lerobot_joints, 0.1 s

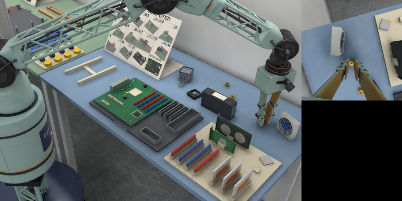R joints 1 60 58 0 62 -114, 1049 -22 814, 0 0 -100, -92 -39 0, 19. Torso joints 20. Base. Camera 595 -1118 1744, -1 79 -61, 100 1 1
{"j1.pos": 1.2, "j2.pos": 59.8, "j3.pos": 58.4, "j4.pos": -0.1, "j5.pos": 61.8, "j6.pos": -113.8, "grip.pos": 11, "t1.pos": 20.2, "forward.pos": 0.0, "left.pos": 0.0, "turn_left.pos": 0.0}

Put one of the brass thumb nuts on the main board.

{"j1.pos": 1.2, "j2.pos": 58.1, "j3.pos": 59.6, "j4.pos": -0.1, "j5.pos": 62.4, "j6.pos": -114.4, "grip.pos": 0, "t1.pos": 20.3, "forward.pos": -0.1, "left.pos": 0.2, "turn_left.pos": 0.0}
